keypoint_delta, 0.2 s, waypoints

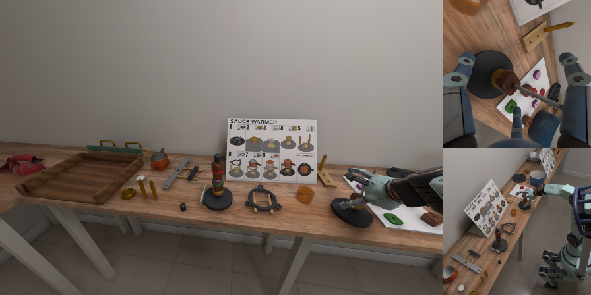R 478 383 377, 20 72 66, 84 -47 26, 142, tips 0 -82 147, 71 41 147, -71 41 147. Base. Camera 478, 0 47 88, 100 0 0

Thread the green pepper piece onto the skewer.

R500497500t500503500i498499500m502499500 B500500500
